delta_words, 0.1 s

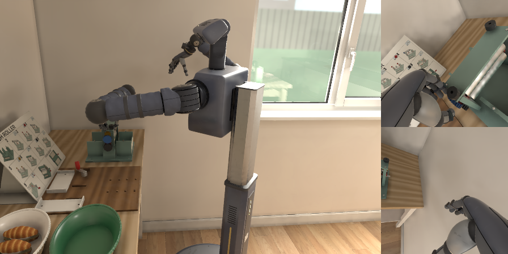R -62 314 1795, 0 100 0, -87 0 50, 96, tips 15 -12 123, 21 106 124, 4 106 125, -13 107 122, -28 104 102. L -385 535 1415, 0 100 0, 97 0 -22, 30, tips 15 -24 124, 21 -69 125, 4 -69 125, -12 -70 122, -28 -72 110. Base. Camera 731, 1 34 94, 100 -4 0

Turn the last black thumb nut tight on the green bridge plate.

R right 1 down 1 away 2 tipaway 0t500500500 L right 14 up 1 away 29 tipaway 0 close 1t499499500i500500500m500500500r500501500l500500500 B500500500
